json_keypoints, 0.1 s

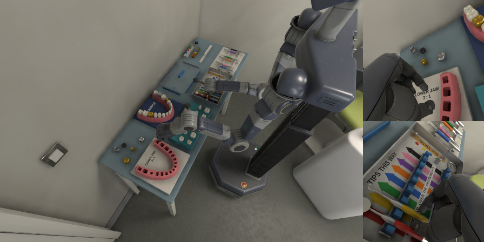R 419 -70 28, 3 -2 -100, -1 -100 2, 5, tips 15 33 124, 16 61 125, 6 44 71, -10 41 63, -21 40 57. L 475 416 174, 0 0 -100, -97 -26 0, 8, tips 15 -31 124, 15 -63 125, 6 -44 75, -10 -40 66, -21 -39 60. Base. Camera 201 781 1025, 25 -48 -84, -89 -46 0
{"right": {"points": [415.9, -68.3, 148.0, 419.4, -57.9, 27.9, 419.2, -82.4, 28.2], "thumb": [15.1, 32.7, 124.3], "index": [15.7, 60.7, 125.2], "middle": [6.3, 43.8, 70.5], "ring": [-10.1, 41.2, 63.0], "little": [-21.4, 39.8, 56.9]}, "left": {"points": [475.0, 416.0, 293.7, 461.3, 412.5, 173.7, 488.2, 419.6, 173.6], "thumb": [14.9, -30.6, 124.1], "index": [15.4, -63.0, 125.3], "middle": [6.4, -43.9, 74.8], "ring": [-10.0, -39.9, 66.0], "little": [-21.5, -39.0, 59.7]}, "base": [0.0, 0.0, 0.000]}

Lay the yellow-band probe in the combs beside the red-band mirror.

{"right": {"points": [415.9, -67.9, 148.1, 419.4, -56.1, 28.0, 419.2, -83.3, 28.4], "thumb": [15.2, 31.1, 124.5], "index": [15.7, 61.2, 125.1], "middle": [6.2, 43.7, 70.3], "ring": [-10.2, 41.2, 63.0], "little": [-20.9, 39.8, 57.1]}, "left": {"points": [475.1, 415.8, 293.6, 461.2, 412.4, 173.6, 488.5, 419.7, 173.6], "thumb": [14.8, -30.1, 124.8], "index": [14.8, -63.5, 125.5], "middle": [6.3, -43.8, 74.8], "little": [-21.2, -39.1, 59.8]}, "base": [0.1, 0.1, 0.000]}
